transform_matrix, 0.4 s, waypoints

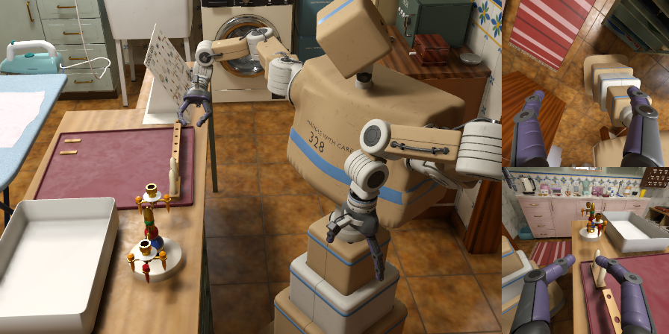R 196 -537 1010, 66 68 -32, 72 -70 0, 31, tips 0 -24 146, 0 24 147. L 260 228 1041, 0 0 -100, 0 -100 0, 126, tips 0 75 146, 0 -74 147. Base. Camera 957 760 1894, -50 -64 -58, -79 62 -1
right matrix: 0.220 0.719 0.660 0.196 0.227 -0.695 0.682 -0.537 0.949 0.000 -0.317 1.010; gripper: 0.031; thumb: 0.000 -0.024 0.146; index: 0.000 0.024 0.147
left matrix: 1.000 0.001 -0.001 0.260 0.001 -1.000 -0.002 0.228 -0.001 0.002 -1.000 1.041; gripper: 0.126; thumb: 0.000 0.075 0.146; index: 0.000 -0.074 0.147
base: 0.000 0.000 0.000

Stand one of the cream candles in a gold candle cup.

right matrix: 0.389 0.749 0.536 0.260 0.431 -0.662 0.613 -0.549 0.815 -0.007 -0.580 0.966
left matrix: 1.000 0.001 -0.001 0.261 0.001 -1.000 -0.002 0.227 -0.001 0.002 -1.000 1.041
